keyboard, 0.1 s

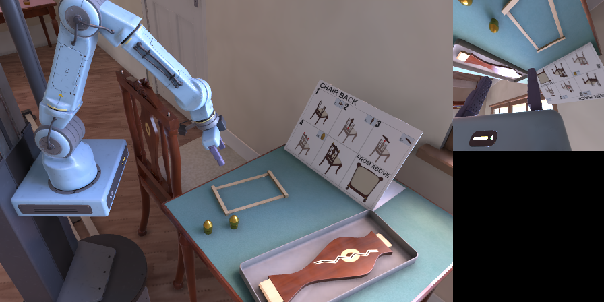R -18 684 884, 39 92 0, 2 -1 100, 66. Base. Camera 1645, 0 62 78, 100 0 0

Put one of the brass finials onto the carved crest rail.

> d5 f13 s14 k2 q2 j2
